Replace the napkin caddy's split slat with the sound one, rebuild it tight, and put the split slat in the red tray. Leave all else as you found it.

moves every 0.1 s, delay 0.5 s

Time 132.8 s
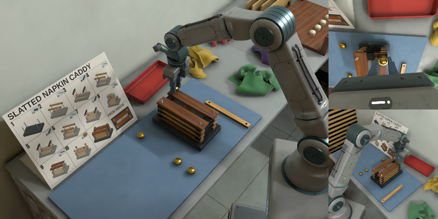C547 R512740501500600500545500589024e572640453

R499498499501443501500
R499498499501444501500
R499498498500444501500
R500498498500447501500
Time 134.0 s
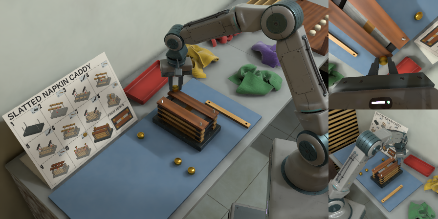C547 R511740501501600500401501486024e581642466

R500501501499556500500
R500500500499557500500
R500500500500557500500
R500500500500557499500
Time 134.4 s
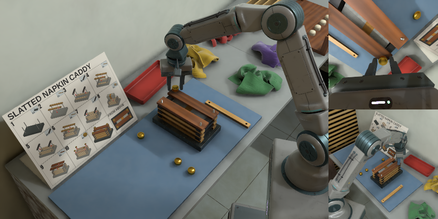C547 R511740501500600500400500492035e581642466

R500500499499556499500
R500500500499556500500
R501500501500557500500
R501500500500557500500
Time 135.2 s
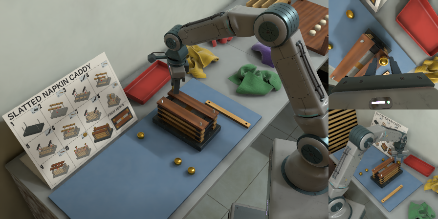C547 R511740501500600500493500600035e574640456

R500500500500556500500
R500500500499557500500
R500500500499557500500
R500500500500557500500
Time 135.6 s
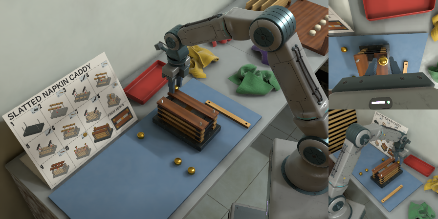C547 R512740501500600500570500572035e570639451

R500500500500557500500
R500500500500557500500
R500500500500556500500
R500500500500556500500
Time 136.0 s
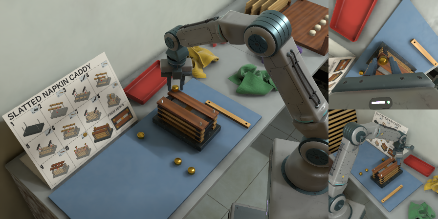C547 R511740501500600500600500497035e566640446

R500500500499557500500
R500501500499557500500e491505491
R500501500500557500500
R501500500500553500500
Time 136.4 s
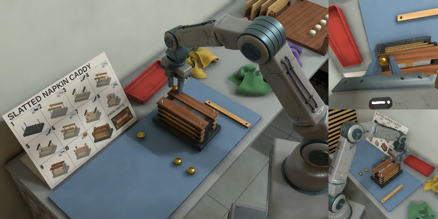C547 R511740501500600500556500417035e560641440

R500500500500533500500
R500500500500512500500
hold
hold
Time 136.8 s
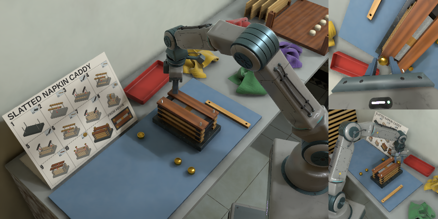C547 R511740501500600499487500401035e557643437

R500500500500496500465
R500500500500489500500
R500500500500471500500
R500499500500454500500
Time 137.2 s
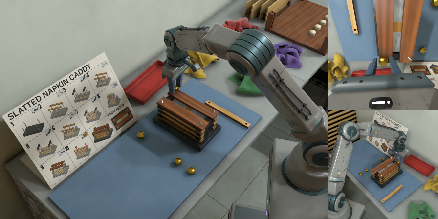C547 R511740501500600500440500420035e554645434

R500499500501445500500
R500499500501443500500
R500499500500443500500
R500499500500443500500
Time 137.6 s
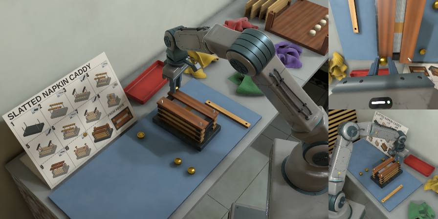C547 R511740501500600500450500413024e555644435

R500499500500443500500
R500499499500443500500
R500499499500444500500
R500499499500444501500
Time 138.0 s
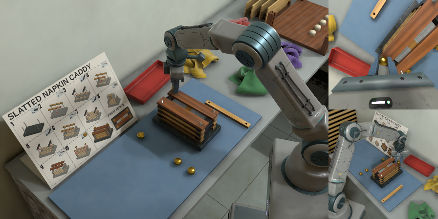C547 R511740501500600500527500404024e560642440

R500499499500443501500
R500499499500443500500
R500499499500443500500
R500499499500443501500
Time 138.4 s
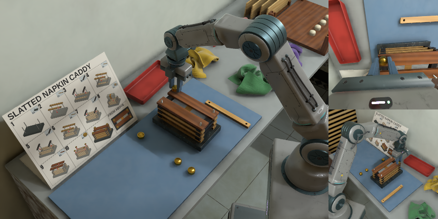C547 R511740501500600500590500456024e565640445

R500499499501443501500
R500499499501443501500
R500499499500443500500
R500499499500443500500
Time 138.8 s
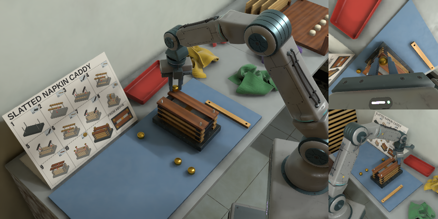C547 R511740501500600500596500526024e568640448

R500499499500443500500
R500499499501443500500
R500498499501444501500
R500498499501444501500
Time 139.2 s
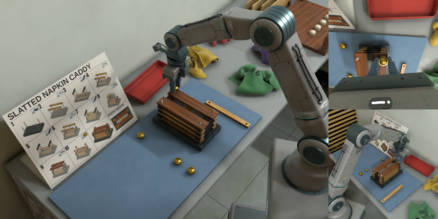C547 R511740501500600500535500594024e573640454

R500498499501443501500
R500498499501443501500
R500498499501443501500
R500498500500447501500
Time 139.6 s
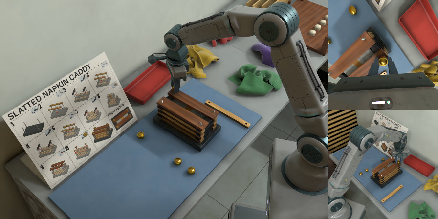C547 R511740501500600500454500589024e576640459

R500498500500466501500
hold
hold
hold
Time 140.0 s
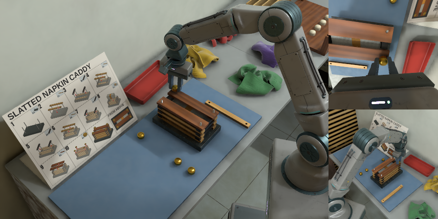C547 R511740501501600500403501526024e580641464

R500498499500504501511
R500498499500511501500
R500500500500527500500
R500501500500543500500
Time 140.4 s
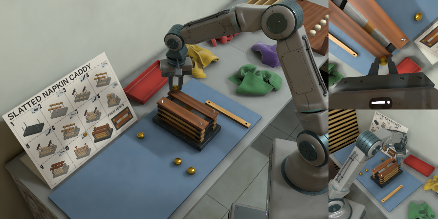C547 R511740501501600500401501486024e581642466

R500500500499551500500
R500500500499552500500
R500500501499553500500
R500500500500553499500
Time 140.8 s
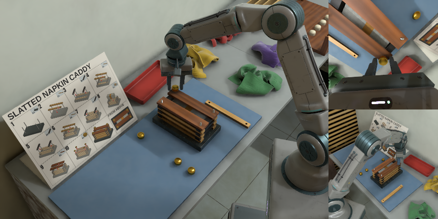C547 R511739501500600500400500493035e581641466

R501500499500553499500e493499491
R500500500500552500500
R500500501499552500500
R500500500499552500500
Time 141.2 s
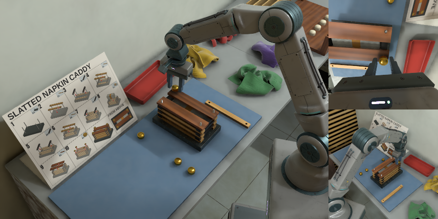C547 R511740501500600500418500558035e578640461

R500500499500553500500
R500500500500553500500
R500500500499553500500
R500501500499552500500
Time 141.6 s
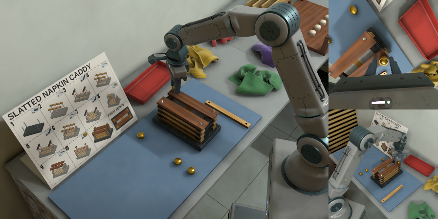C547 R512740501500600500482500598035e575640457

R500500500500552500500
R500500500500553500500
R500500500500553500500
R500500500499552500500
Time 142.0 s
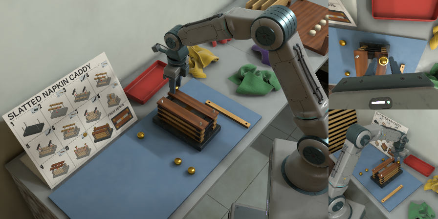C547 R511739501500600500556500583035e571639452

R500500500499552500500
R500500500500553500500
R500500500500553500500
R500500500500552500500
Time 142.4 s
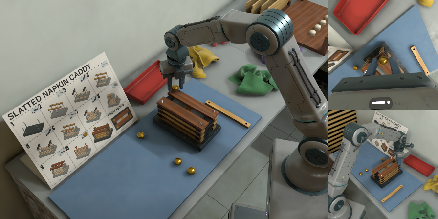C547 R511740501500600500598500520035e568640448

R501500501500552500500
R500500500500549500500
R500500499500531500500
R500500500500512500500
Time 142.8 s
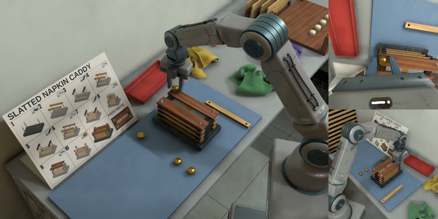C547 R511740501500600500584500446035e564641443

hold
hold
R500500499500495500465
R500500500500488500500
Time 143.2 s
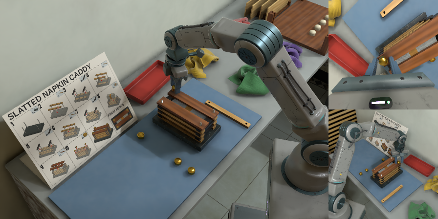C547 R511740501500600500524500403035e559642438

R500500500500472500500
R500499500500455500500
R500499500500446500500
R500499500500445500500
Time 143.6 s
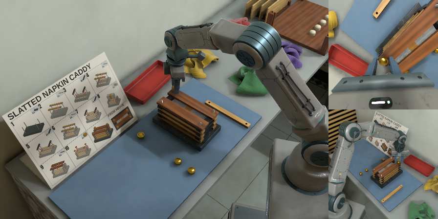C547 R511740501500600500514500401035e559642438

R500499500500445500500
R500499500500445500500
R500499499501445500500
R500498499501445500500
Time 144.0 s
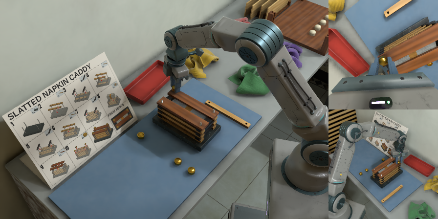C547 R511740501500600500559500419024e562641441

R500498499500445500500
R500498499500445500500
R500498499501445500500
R500498499501445500500
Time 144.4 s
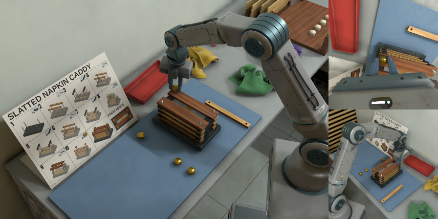C547 R511740501500600500597500477024e565640445

R500498499500444500500
R500497499500444500500
R500497499501445500500
R500497499501445500500
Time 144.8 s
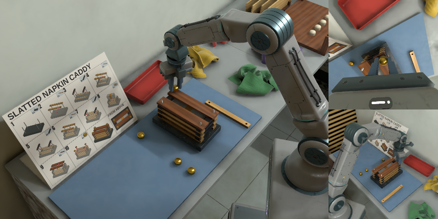C547 R511740501500600500584500554024e569639450

R500497499500445500500
R500497499500445501500e512501514
R500496499501445501500
R500496499501445501500
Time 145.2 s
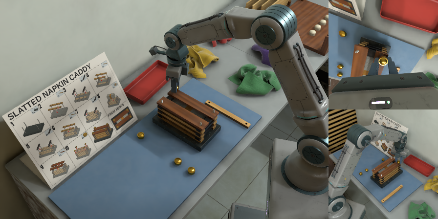C547 R511740501500600500508500600024e574640455

R500497499500445501500
R500501500500445500500
R500501500500445500500
R500499499501449500500
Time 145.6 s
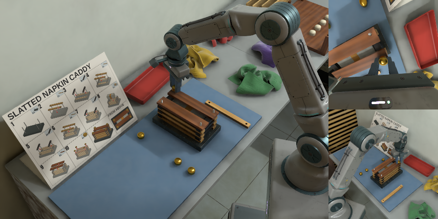C547 R511740501500600500433500575024e578640461

R500499500500467500500
hold
hold
hold
